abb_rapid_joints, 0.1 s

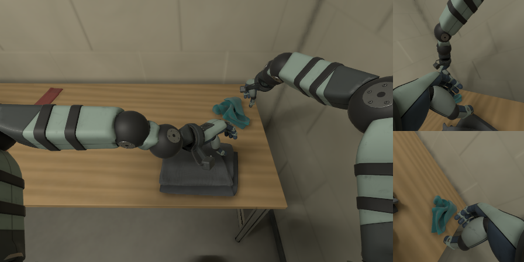R joints 118 17 37 62 34 -17 -37, 693 -203 228, -1 -1 -100, 100 9 -1, 39, tips 12 14 105, 18 65 105, 3 66 105, -11 66 102. L joints 109 31 77 123 27 25 -32, 442 -89 283, 3 -54 -84, -79 50 -35, 40, tips 12 -13 105, 18 -65 105, 3 -66 105, -11 -66 102. Torso joints 760. Base. Head 0 49. Camera 134 -1 690, 66 0 -75, 0 -100 0
T_ROB_R: MoveAbsJ [118.3,16.9,37.3,62.0,33.6,-16.6,-37.1], vmax, fine, tool0;
T_ROB_R: g_MoveTo 39.3;
T_ROB_R: Set_thumb [12.3,13.5,104.5];
T_ROB_R: Set_index [18.0,65.3,105.1];
T_ROB_R: Set_middle [3.4,65.5,105.2];
T_ROB_R: Set_ring [-10.9,65.5,102.5];
T_ROB_L: MoveAbsJ [109.1,30.6,77.4,123.4,27.0,25.2,-32.2], vmax, fine, tool0;
T_ROB_L: g_MoveTo 39.9;
T_ROB_L: Set_thumb [12.1,-12.9,104.6];
T_ROB_L: Set_index [17.8,-65.3,105.5];
T_ROB_L: Set_middle [2.9,-65.5,105.4];
T_ROB_L: Set_ring [-10.7,-65.7,102.2];
Set_torso [759.5];
Set_base [0.0,0.0,0.0];
Set_head [-0.1,48.7];

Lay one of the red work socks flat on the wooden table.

T_ROB_R: MoveAbsJ [118.2,17.0,37.3,62.0,33.5,-16.5,-37.1], vmax, fine, tool0;
T_ROB_R: g_MoveTo 39.2;
T_ROB_R: Set_thumb [12.4,13.3,104.5];
T_ROB_R: Set_index [17.9,65.5,105.1];
T_ROB_R: Set_middle [3.6,65.0,105.1];
T_ROB_R: Set_ring [-10.9,65.7,102.5];
T_ROB_L: MoveAbsJ [119.0,27.9,69.9,124.9,32.6,20.0,-23.2], vmax, fine, tool0;
T_ROB_L: g_MoveTo 40.2;
T_ROB_L: Set_thumb [12.2,-12.7,104.6];
T_ROB_L: Set_index [17.8,-64.7,105.5];
T_ROB_L: Set_ring [-10.7,-65.9,102.3];
Set_base [0.0,0.1,0.0];
